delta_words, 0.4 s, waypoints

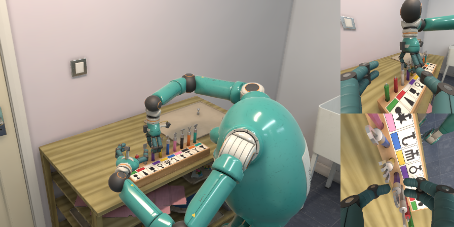R -57 872 1370, 0 100 0, 43 -1 -90, 24, tips 0 -22 129, 12 20 131, -12 20 131. L -130 791 1238, 15 5 99, 99 7 -15, 80, tips 0 49 145, 12 -48 147, -12 -48 147. Base. Camera 977, 1 45 89, 100 -3 0

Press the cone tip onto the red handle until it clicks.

R right 3 up 47 away 5 cw 1 open 1t500500500i500501500m500501500 L tipaway 0 open 1t500500500i500500500m500500500 B500500500
